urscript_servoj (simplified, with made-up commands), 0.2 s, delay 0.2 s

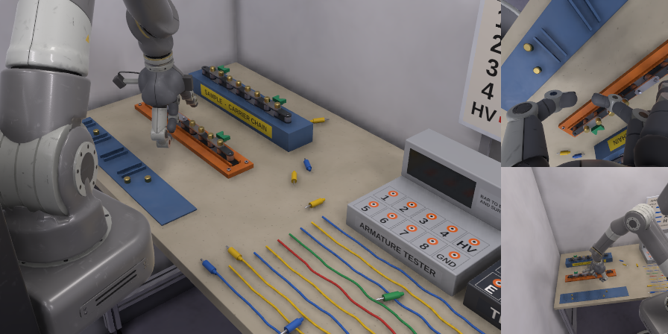R joints -28 34 1 109 -10 37 -10, 529 264 863, 7 4 -100, 86 50 8, 23, tips 0 -24 158, 30 125 157, 0 22 160, -30 123 158. Torso joints 748. Camera -289 -621 1557, 65 52 -55, 61 -79 -3
servoj([-0.4974, 0.5969, 0.0169, 1.9060, -0.1827, 0.6502, -0.1708])
rq_move(217)
set_thumb([0.000, -0.024, 0.158])
set_index([0.030, 0.125, 0.157])
set_middle([0.000, 0.022, 0.160])
set_ring([-0.030, 0.123, 0.158])
set_torso([0.748])

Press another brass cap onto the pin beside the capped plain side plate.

servoj([-0.5578, 0.5032, 0.0146, 2.1756, -0.1403, 0.4550, -0.0495])
rq_move(216)
set_thumb([0.000, -0.025, 0.158])
set_index([0.030, 0.124, 0.157])
set_ring([-0.030, 0.125, 0.156])
